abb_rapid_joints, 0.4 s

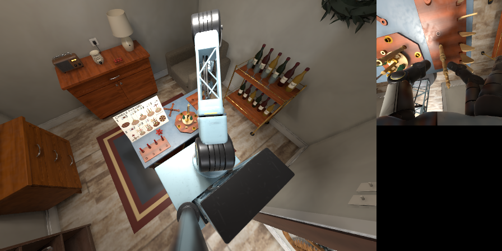R joints 30 57 -13 96 19 29 50, 595 -445 236, -2 -2 -100, -23 -97 3, 40, tips 0 -33 176, 30 125 157, 0 30 178, -30 124 157. Torso joints 756. Camera -6 164 1150, 40 -28 -87, -57 -82 0
MoveAbsJ [29.8,57.0,-12.8,95.6,18.7,29.2,50.0], vmax, fine, tool0;
g_MoveTo 39.7;
Set_thumb [0.0,-32.6,175.9];
Set_index [30.3,124.8,156.7];
Set_middle [0.0,30.3,178.2];
Set_ring [-30.3,124.3,156.5];
Set_torso [756.4];

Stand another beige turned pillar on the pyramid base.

MoveAbsJ [31.0,58.2,-12.6,94.3,18.7,28.9,49.2], vmax, fine, tool0;
Set_thumb [0.0,-32.4,175.8];
Set_index [30.3,124.7,156.9];
Set_middle [0.0,29.8,178.1];
Set_ring [-30.3,123.9,157.1];
